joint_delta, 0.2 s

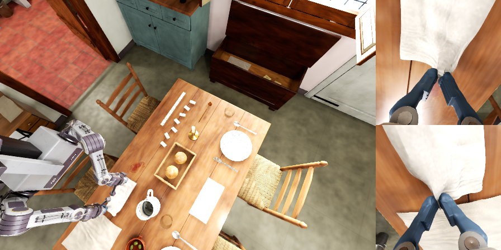R joints 133 -11 19 109 9 -24 -72, 362 -107 827, 0 -3 -100, 100 -1 0, 2. L joints 123 5 39 106 39 -20 -85, 365 100 828, 0 3 -100, -100 0 0, 2. Torso joints 418. Base. Camera 776 336 1927, -21 27 -94, 85 52 -5

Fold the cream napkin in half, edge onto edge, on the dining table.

R518505501499499481497503 L516496503492508475497499
